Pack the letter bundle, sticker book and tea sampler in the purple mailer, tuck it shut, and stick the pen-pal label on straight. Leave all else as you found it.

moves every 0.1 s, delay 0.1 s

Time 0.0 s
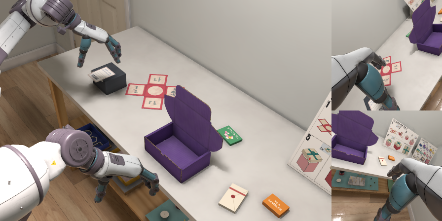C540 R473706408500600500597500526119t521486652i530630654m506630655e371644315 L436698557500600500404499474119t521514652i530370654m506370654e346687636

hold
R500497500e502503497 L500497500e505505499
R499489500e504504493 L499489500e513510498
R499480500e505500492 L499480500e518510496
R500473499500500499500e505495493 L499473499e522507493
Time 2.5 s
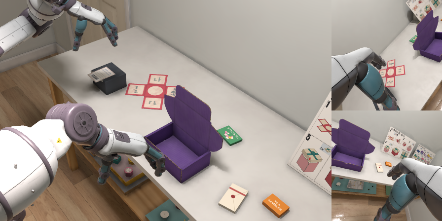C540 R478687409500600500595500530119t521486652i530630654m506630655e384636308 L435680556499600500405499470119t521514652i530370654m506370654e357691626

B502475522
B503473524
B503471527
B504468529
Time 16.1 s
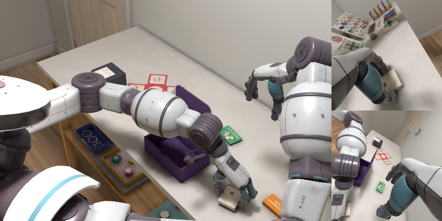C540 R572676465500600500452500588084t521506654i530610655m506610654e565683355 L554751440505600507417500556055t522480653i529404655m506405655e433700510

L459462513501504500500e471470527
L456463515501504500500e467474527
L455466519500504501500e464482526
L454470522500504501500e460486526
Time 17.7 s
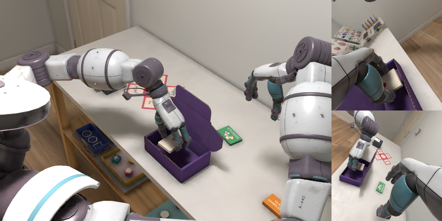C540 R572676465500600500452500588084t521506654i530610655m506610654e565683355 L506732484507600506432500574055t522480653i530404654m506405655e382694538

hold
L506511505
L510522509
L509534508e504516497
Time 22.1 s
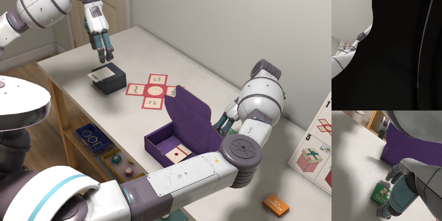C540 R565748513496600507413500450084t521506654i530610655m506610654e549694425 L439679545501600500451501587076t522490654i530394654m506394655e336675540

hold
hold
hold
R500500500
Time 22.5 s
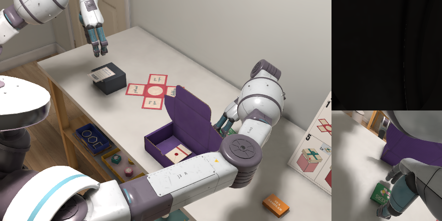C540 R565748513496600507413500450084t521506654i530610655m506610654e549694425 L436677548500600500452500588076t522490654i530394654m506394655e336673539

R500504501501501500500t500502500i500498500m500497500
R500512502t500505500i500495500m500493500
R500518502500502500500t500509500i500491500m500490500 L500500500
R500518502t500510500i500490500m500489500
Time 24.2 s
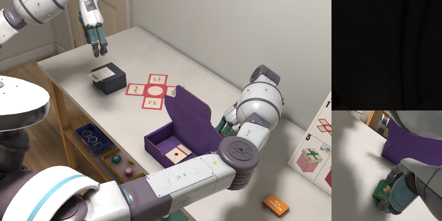C540 R565753513496600507412499452053t522521653i529595654m505594654e548697426 L435676548500600500452500588076t522490654i530394654m506394655e336673539

R491448503500506500500e506468494
R485439503499509500500e506465493
R483437504499509500500e504470495
R482439504499510501500e503475494
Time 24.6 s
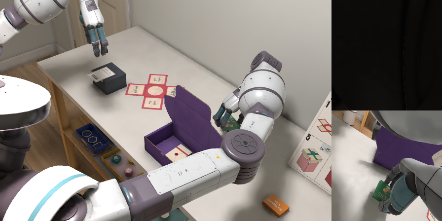C540 R562736515497600507409500458053t522520653i529594654m506593655e550686424 L436676548500600500452500588076t522490654i530394654m506394655e336673539

R480440503499511501500e503477492
R477441499499512501500t499514498i500495499e505478490
R472442496499512501500e505480486
R468444493499513501500e507479484
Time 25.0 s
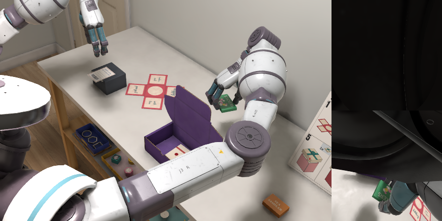C540 R555715516497600506405499470053t522520653i529594654m506593655e552677421 L436676549500600500452500588076t522490654i530394654m506394655e336673539

R465446491499514501500e507480480
R462452486499515501500e509485475
R458454483500515501500e510484471
R453465477499517501500e511490467 Le500501500
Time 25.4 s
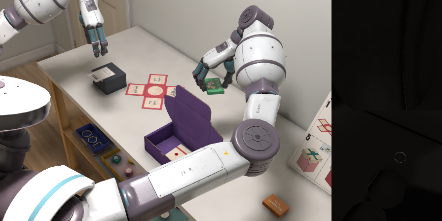C540 R540690512499600505400500491053t522520653i530594654m506593655e555668413 L436676549500600500452500588076t522490654i530394654m506394655e336672539

R449472474499518501500e512495464
R447482471500520501500e513500461
R446498466500521501500e513507456
R450512466501522501500e512507451
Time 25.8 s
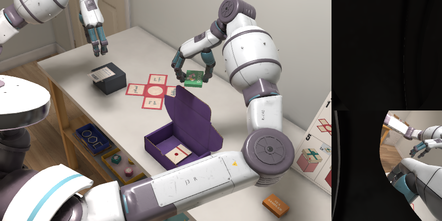C540 R521678502501600504401501515053t522520653i530594654m506593655e559665399 L435676548500600500452500588076t522490654i530394654m506394655e336673539

R455526467501523501500e511509449
R463540470501523501500e510513449
R473551474501522501500e506516453
R485559480502521501500e505521456
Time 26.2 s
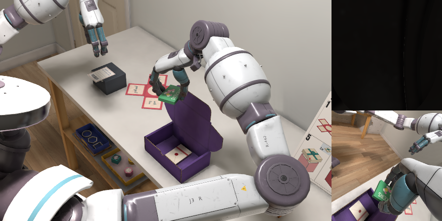C540 R503687489504600504411502545053t522520653i530594654m506593655e563668381 L435676548500600500452500588076t522490654i530394654m506394655e336673539

R495563487502519500500e503521463
R505564493502518500500e502521467
R512563499502516500500e501520473
R516560501502514500500e500520479
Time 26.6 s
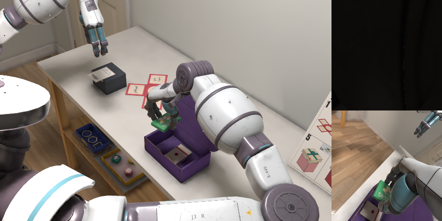C540 R499710483506600504427502568053t522520653i530594654m506593655e565675366 L436676548500600500452500588076t522490654i530394654m506394655e336672539

R516552503502512500500
R512537503502508499500
R506520501501504499500
hold
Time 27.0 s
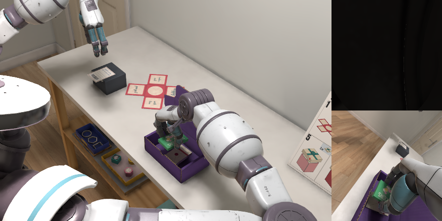C540 R505729484506600504439501579053t522520653i530594654m506593655e565682360 L436676548500600500452500588076t522490654i530394654m506394655e336673539

hold
R506509506501501500500
R511518511
R510529510500501500500
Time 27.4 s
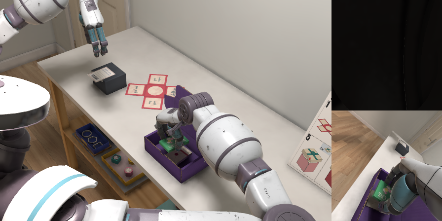C540 R505732484507600505440500580053t522520653i530594654m506593655e565683359 L435676548500600500452500588076t522490654i530394654m506394655e336673539

R504533505
R500532500e500508500
R500526499e500505499
R500519499
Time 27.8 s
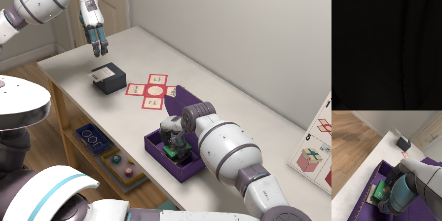C540 R509744487507600504441500581053t522520653i530594654m506593655e565687361 L436677549500600500452500588076t522490654i530394654m506394655e336673539

R500514500
R500508500
hold
Ri500496500
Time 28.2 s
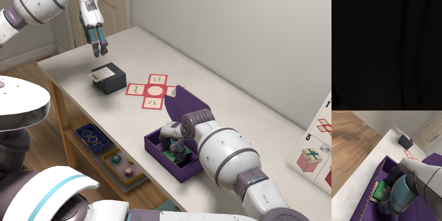C540 R508750487507600505441500581053t522520653i530594654m506593654e565688361 L435676548500600500452500588076t522490654i530394654m506394655e336673539

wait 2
R500502500t500507499i500498500m500496499
R500500500t500499500i500500499m500499500
Ri500501500m500501500
R501500500
R501499500t499500500i500501500m500501500
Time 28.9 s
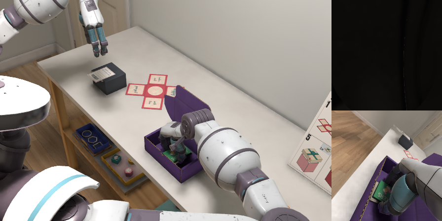C540 R508750487507600505441500581056t522518653i530594654m506593654e565688361 L435676548500600500452500588076t522490654i530394654m506394655e336673539

Rt500499500i500501500m500501500
R500498500t500495500i500505500m500505500
R500496500t500491500i500509501m500512500
R500488500i500509501
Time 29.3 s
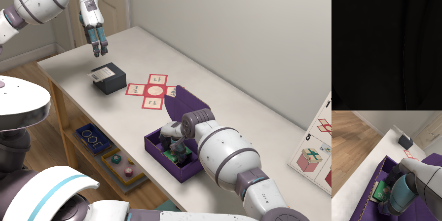C540 R509750487507600505441500581059t522517653i530597654m506596654e565688361 L435676548500600500452500588076t522490654i530394654m506394655e336673539

R499477499t500496500
R498463498
R498453496500501500500i500501500e500482497
R500444494500503500500e500479494
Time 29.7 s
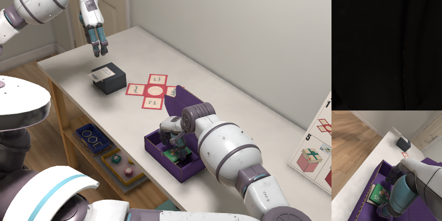C540 R508741487507600505441500581076t521509653i530605655m506606654e565686360 L436676548500600500452500588076t522490654i530394654m506394655e336673539

R501439491499506500500e499476494
R503437488499508499500
R505435489499509499500
R509436490499511499500
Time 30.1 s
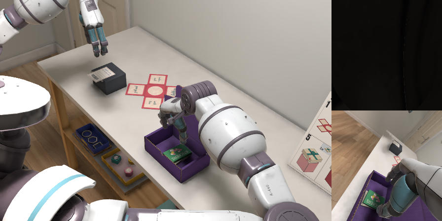C540 R508721484508600505446500584076t521510653i530606655m506606654e565677358 L435676548500600500452500588076t522490654i530394654m506394655e336673539

R514436494499513499500e498477498
R521439499499517499500e498476501
R529442505499520499500e498477507
R539452514499523499500e498479513
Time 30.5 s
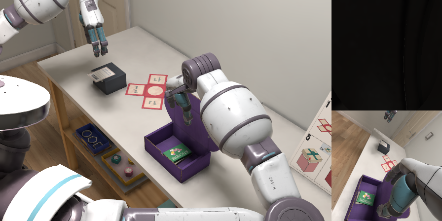C540 R514692481510599502463501593076t521510653i530606655m506606654e564669356 L435676548500600500452500588076t522490654i530394654m506394655e336673539

R547462524500525499500e498480518
R553477531500526499500e499486521
R555486534500525499500e499490526
R557493536501523499500e499492525
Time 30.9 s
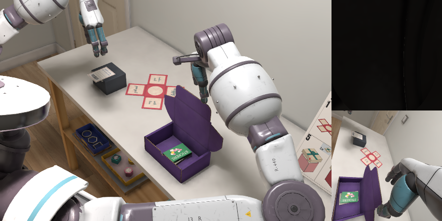C540 R531676488510600498495502600076t521510653i530606655m506606654e563661362 L435676548500600500452500588076t522490654i530394654m506394655e336673539

R557496537501522498500e498491526
R557496537501521498500
R557494537501520499500
R558491536502518499500e495491533
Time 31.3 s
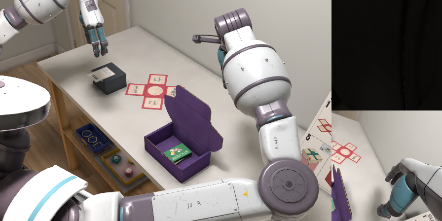C540 R554673502509600495526502597076t521510653i530606655m506606654e562658374 L436677548500600500452500588076t522490654i530394654m506394655e336673539

R557489534502517499500e493488533
R551487529502515499500
R541488524501512499500
R525493515501507498500
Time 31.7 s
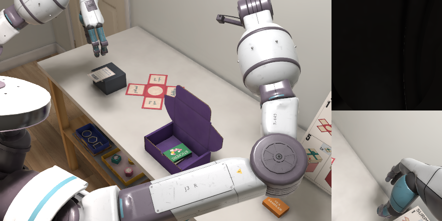C540 R573669514506600495546502589076t521510653i530606655m506606654e560654387 L436677548500600500452500588076t522490654i530394654m506394655e336673539

hold
R502502501
hold
hold
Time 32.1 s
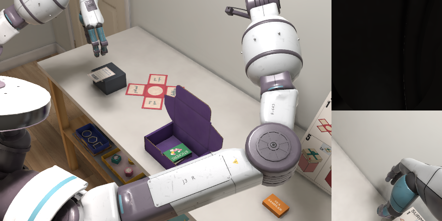C540 R582667519507600495553501585076t521510653i530606655m506606654e558653392 L435676548500600500452500588076t522490654i530394654m506394655e336673539

hold
hold
R500501502
hold
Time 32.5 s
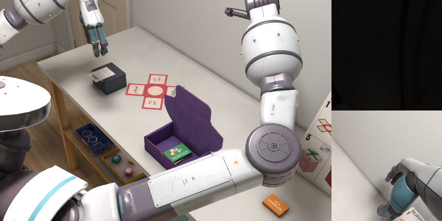C540 R582667519507600495553500585076t521510653i530606655m506606654e558653392 L435676548500600500452500588076t522490654i530394654m506394655e336673539

hold
hold
B500500499
B495503491
B487508475
